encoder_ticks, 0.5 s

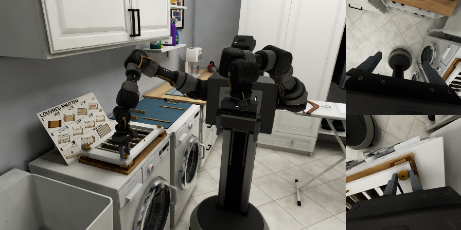R joints -48 139 19 98 -46 25 -127, 517 -465 86, 0 0 -100, 100 -10 0, 31. L joints 133 -16 -147 46 -73 76 141, 606 60 336, 0 0 -100, 0 -100 0, 110. Torso joints 689. Base. Camera 1359 151 692, -85 -37 -37, -40 92 0
1499,3632,2260,3159,1528,2335,602,31,3559,1864,370,2575,1212,2911,3648,110,689,0,0,2048

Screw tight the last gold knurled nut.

1477,3595,2333,3151,1453,2314,1061,17,3560,1864,369,2575,1213,2912,3648,110,689,0,0,2048
